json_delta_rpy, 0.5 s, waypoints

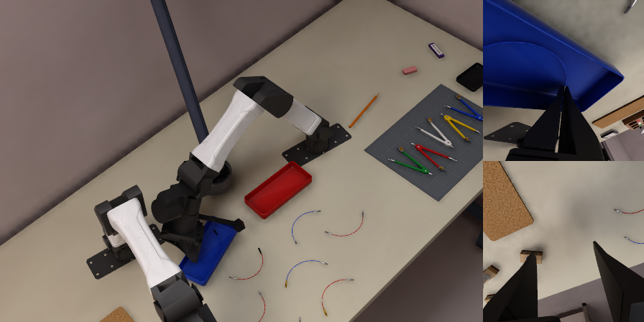R 396 -295 122, -3 4 -100, 5 100 4, 75. L 190 -168 18, 13 -41 -90, 77 -53 35, 3. Camera 1022 -437 1469, -55 28 -78, 53 84 -7

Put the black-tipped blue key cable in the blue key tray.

{"right": {"position": {"x": 0.0, "y": 0.1, "z": 0.0}}, "left": {"position": {"x": -0.7, "y": 0.8, "z": 9.0}, "rotation": {"roll": 1.3, "pitch": 0.4, "yaw": -0.3}, "grip": 0.19}}
